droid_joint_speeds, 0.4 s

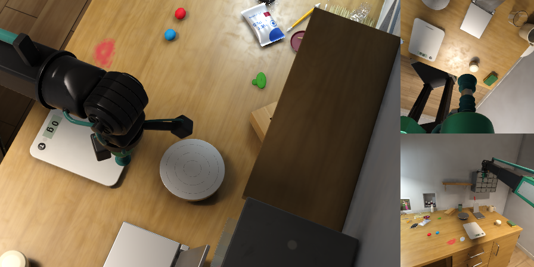R joints 54 108 169 203 0 -108 -50, 525 -657 489, 0 0 -100, -7 -100 0, 40. Torso joints 669. Camera 427 -1039 1468, 21 35 -91, 91 -40 6

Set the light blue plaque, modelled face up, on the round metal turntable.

[-0.16, -0.14, -0.085, -0.086, 0.01, 0.14, 0.37, 0.00, 0.000]
